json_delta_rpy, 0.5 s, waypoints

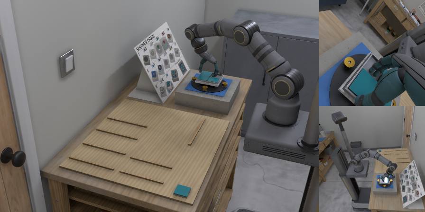R 438 -234 122, 13 -1 -99, -99 2 -13, 54, tips 12 6 104, 18 72 105, 3 73 105. Base. Camera 54 1493 947, 30 -81 -50, -94 -35 2

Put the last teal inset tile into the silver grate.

{"arm": {"position": {"x": -0.2, "y": 2.5, "z": 20.8}, "rotation": {"roll": 0.4, "pitch": -0.4, "yaw": 0.0}, "grip": 0.75, "thumb": {"thumb_x": 0.0, "thumb_y": -3.0, "thumb_z": 0.0}, "index": {"index_x": 0.0, "index_y": 4.0, "index_z": 0.0}, "middle": {"middle_x": 0.0, "middle_y": 3.0, "middle_z": 0.0}}}
